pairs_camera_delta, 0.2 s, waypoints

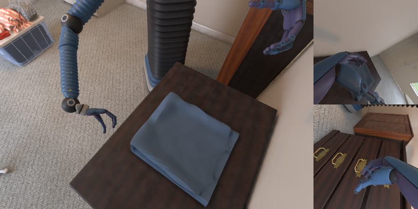R -279 137 937, 45 87 19, 82 -49 30, 40, tips 14 13 144, 23 69 142, 6 69 142, -11 70 137. L 297 -222 456, -94 35 -7, -35 -93 9, 116, tips 15 27 139, 23 -111 142, 6 -111 142, -11 -112 137. Camera 1007, 1 -52 -85

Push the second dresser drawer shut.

done
